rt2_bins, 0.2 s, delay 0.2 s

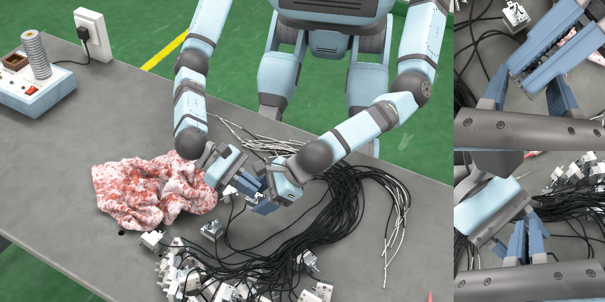R 812 -67 132, 27 89 -37, 94 -33 -12, 5. L 798 -54 86, 21 -66 -72, -92 -38 8, 53. Camera 1585 116 1041, -68 -21 -70, -26 97 -4

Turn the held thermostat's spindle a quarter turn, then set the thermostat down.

0 128 128 128 124 130 102 255 127 127 128 130 126 146 138
